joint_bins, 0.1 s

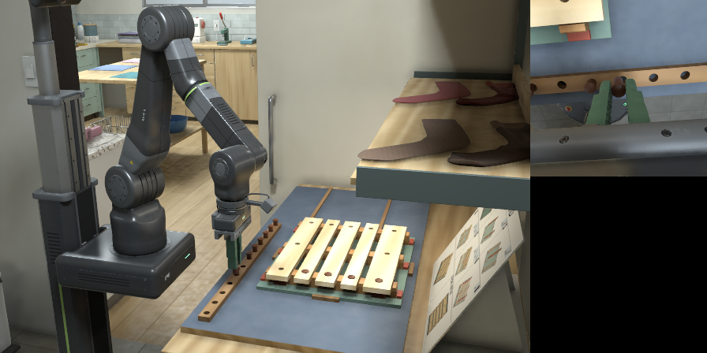R joints 20 28 103 0 49 -20, 408 -199 82, 0 0 -100, 0 -100 0, 15. Torso joints 445. Base. Camera 858 -1387 685, -29 91 -30, 96 30 -2

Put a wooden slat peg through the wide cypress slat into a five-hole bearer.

122 132 120 128 132 134 0 128 128 128 128
